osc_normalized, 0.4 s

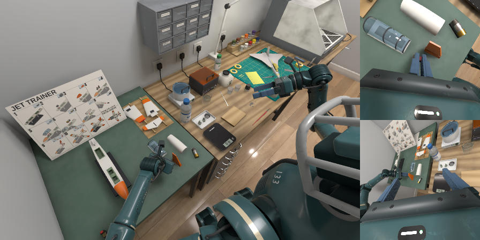R 429 -145 1109, 48 70 -53, 56 -71 -43, 110. L 428 266 815, 33 -43 -84, -79 -61 0, 6. Base. Camera 91 378 1582, 55 -28 -78, -42 -91 2

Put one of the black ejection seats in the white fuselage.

[0.000, 0.000, 0.000, 0.000, 0.000, 0.000, -1.00, 0.011, 0.028, 0.137, 0.005, -0.008, 0.138, 1.00, 0.000, 0.000, 0.000]
